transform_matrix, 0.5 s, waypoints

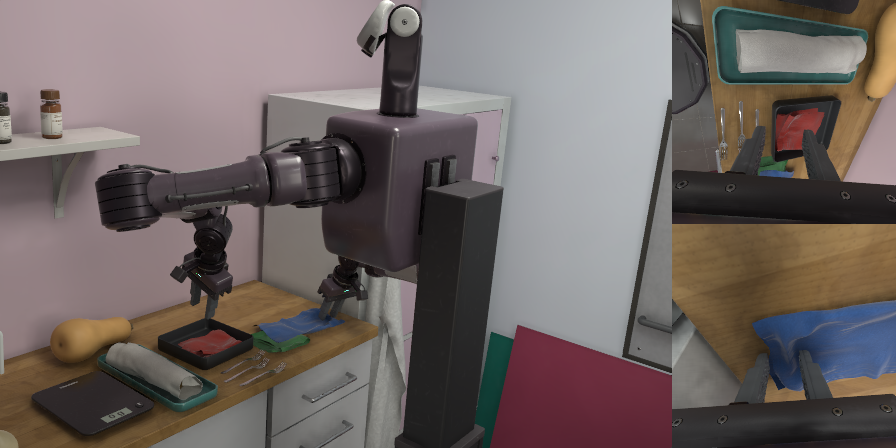R 464 -338 896, 38 -2 -92, 16 99 4, 32. L 415 163 1074, 35 -17 -92, 94 3 35, 40. Base. Camera -740 1156 1708, 60 -75 -27, -77 -64 6
right matrix: -0.911 0.161 0.380 0.464 0.165 0.986 -0.021 -0.338 -0.378 0.043 -0.925 0.896; gripper: 0.032
left matrix: 0.035 0.937 0.346 0.415 0.985 0.026 -0.172 0.163 -0.170 0.347 -0.922 1.074; gripper: 0.040
base: 0.000 0.000 0.000

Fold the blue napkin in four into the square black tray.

right matrix: -0.912 0.156 0.379 0.465 0.164 0.986 -0.011 -0.329 -0.375 0.052 -0.926 0.892; gripper: 0.021
left matrix: 0.035 0.938 0.346 0.416 0.985 0.027 -0.172 0.163 -0.171 0.347 -0.922 1.073
